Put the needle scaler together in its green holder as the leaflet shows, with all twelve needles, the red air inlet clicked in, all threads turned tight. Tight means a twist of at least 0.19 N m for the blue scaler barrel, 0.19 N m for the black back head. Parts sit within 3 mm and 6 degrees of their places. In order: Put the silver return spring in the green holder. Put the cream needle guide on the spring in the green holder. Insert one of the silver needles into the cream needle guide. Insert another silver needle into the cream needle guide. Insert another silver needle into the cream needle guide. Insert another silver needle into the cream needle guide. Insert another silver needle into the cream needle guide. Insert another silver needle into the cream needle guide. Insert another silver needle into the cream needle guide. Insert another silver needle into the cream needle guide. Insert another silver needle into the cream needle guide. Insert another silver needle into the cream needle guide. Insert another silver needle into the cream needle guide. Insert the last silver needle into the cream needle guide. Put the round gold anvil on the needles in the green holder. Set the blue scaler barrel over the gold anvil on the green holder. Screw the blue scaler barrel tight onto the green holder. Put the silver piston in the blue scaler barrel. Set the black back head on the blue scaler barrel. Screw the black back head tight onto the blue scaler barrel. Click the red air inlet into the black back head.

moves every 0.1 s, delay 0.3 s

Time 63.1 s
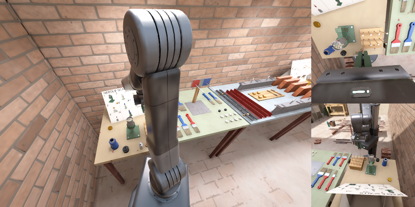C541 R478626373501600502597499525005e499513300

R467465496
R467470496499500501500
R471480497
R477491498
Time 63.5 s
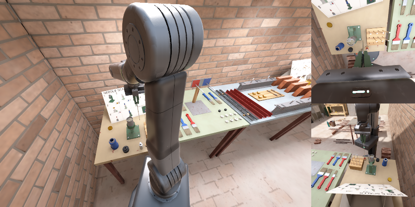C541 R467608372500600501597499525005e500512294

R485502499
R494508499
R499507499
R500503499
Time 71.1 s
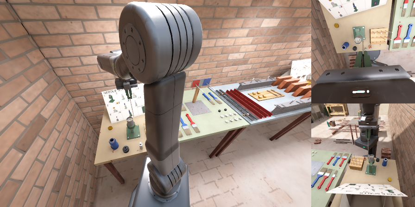C541 R457599371500600501597500525005e500512294

R500504499
hold
hold
hold
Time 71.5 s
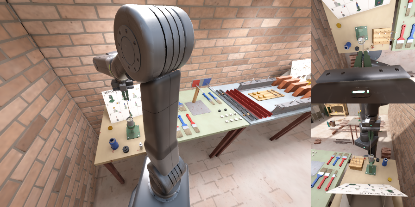C541 R454602371500600500597500524005e498512295

R501501500
R501503500
R502504500
R502505500
R501505500
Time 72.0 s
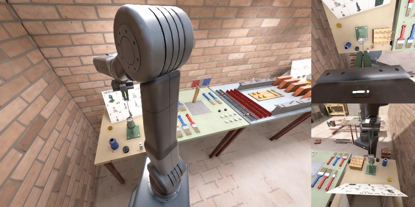C541 R454603371500600501597500525005e497512295

R501505500
R501505499
R501505499
R501504499
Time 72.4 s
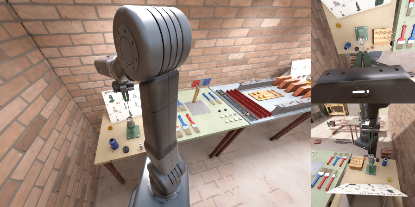C541 R454605371500600500597500525005e497512296

hold
hold
R501499500
R501500500
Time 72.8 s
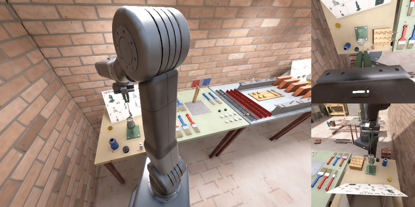C541 R454607371500600500597500525005e496512297

R501508500
R500520499
R500532499
R500540500
R501544500
R501545499
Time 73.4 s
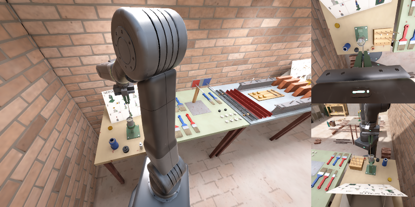C541 R454611371500600500597500525005e495513298

R501543499
R501539499
R501530499
R500521499500500500513
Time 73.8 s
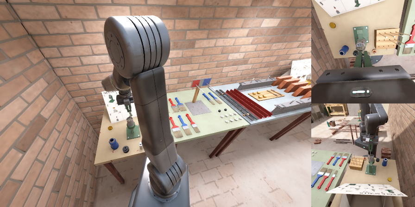C541 R454630371500600500597500525005e488515306

R501511499
hold
hold
hold
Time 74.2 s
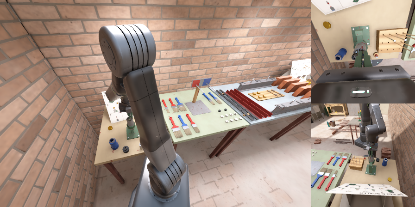C542 R454644371500600500597500524005e482519313

hold
hold
hold
R503490500
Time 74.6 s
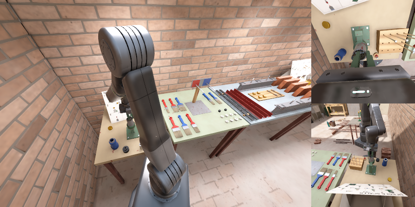C541 R454645371500600500597500525018e482519314

R508481501
R520479502
R532483504
R541488505501500500500
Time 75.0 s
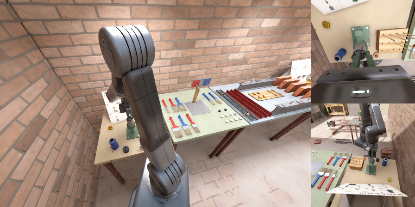C542 R454644371500600500597500525018e483519313

R546494506
R548501506
R548506506
R547511506501500499500
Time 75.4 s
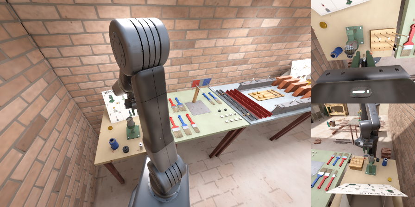C541 R466636373500600501597500525018e491516308

R543516506
R532521504
R520523502500500499500
R510521500
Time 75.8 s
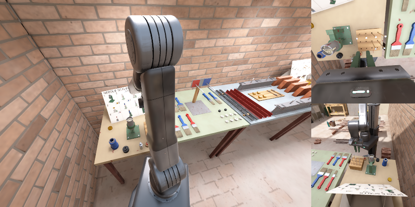C541 R487638376500600502597500525018e497515310

R503517500
R500509500
hold
hold
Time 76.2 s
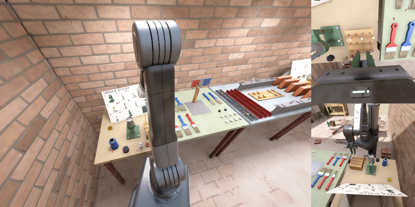C542 R497648377500600502597499525018e498517318

R500499499500500500482
R500500499
hold
hold
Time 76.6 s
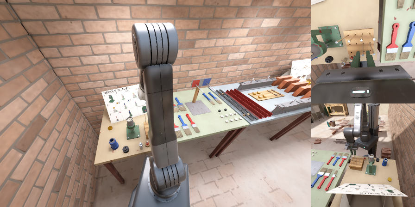C542 R497650377501600502597499525018e497518320

hold
hold
hold
hold
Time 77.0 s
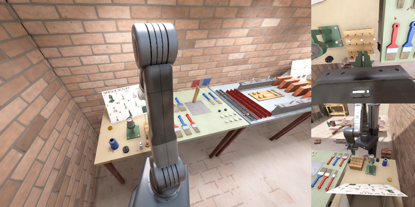C542 R497650377501600502597499525005e497518320

R501486500
R501471500
R500459499
R499453499
R494452498
R487455497
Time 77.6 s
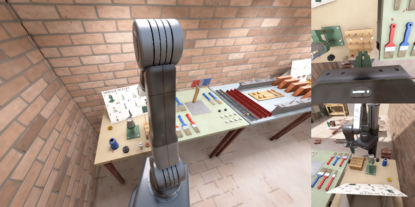C542 R497642377501600502597499525005e499516315

R477458495499500500500
R469461493
R464465492499500501500
R461469492
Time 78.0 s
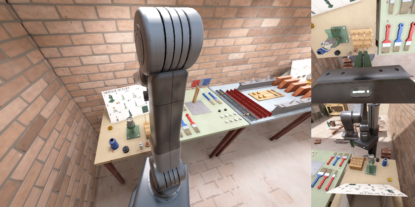C541 R492622376501600502597499525005e502512300

R459473492
R457476492
R455479491499500501500
R454483491
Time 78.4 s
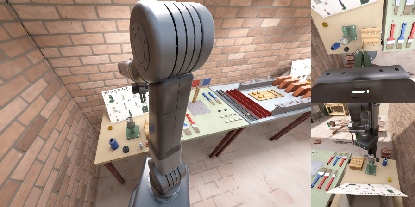C541 R476607373500600501597499525005e503511293

R459491492
R466499493
R479506495
R491510498
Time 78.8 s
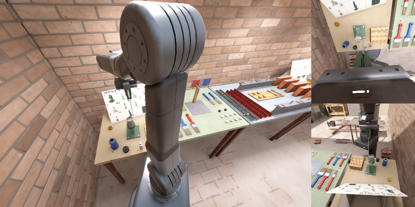C541 R456598369500600500597500525005e501512292

R498508499
hold
R501501500
R501500500
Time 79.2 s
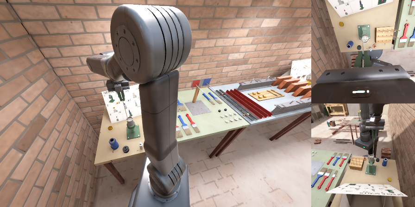C541 R448601368500600500597500525005e497512295

hold
hold
R501501500
R501503500
R501505500
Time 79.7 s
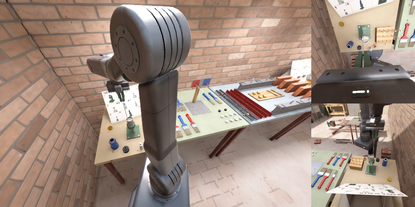C541 R448602368500600500597500525005e496512295

R502505499
R502505499
R501505499
R501505500
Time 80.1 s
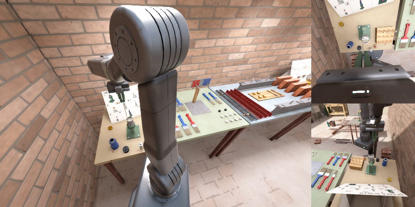C541 R448604368500600500597500525005e496512295

R501505500
hold
R501501499
hold
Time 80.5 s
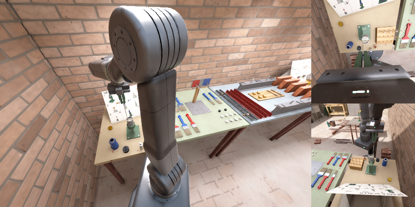C541 R448606368500600500597500525005e496512296

hold
R501510500
R501523500
R500535500
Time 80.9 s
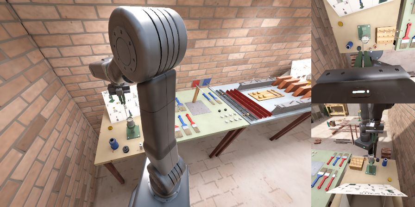C541 R448607368500600500597500525005e495513296

R500541500
R501545499
R501545499
R501542499
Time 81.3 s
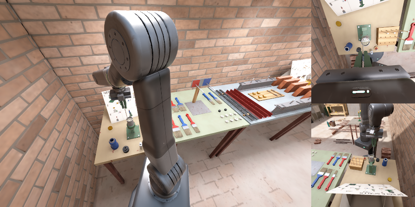C541 R448618368500600500597500524005e492513299

R501538499
R501529499
R501519500500500500513
R501509499
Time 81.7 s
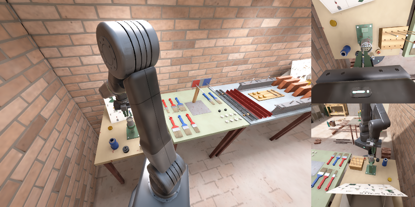C541 R448638367500600500597500524005e484517307

hold
hold
hold
hold
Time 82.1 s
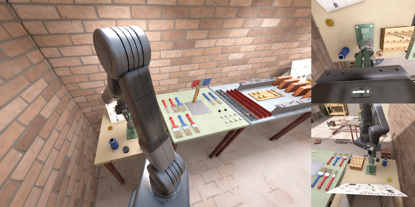C542 R448645367500600499597500525009e480519312

hold
hold
R502498500
R504490500
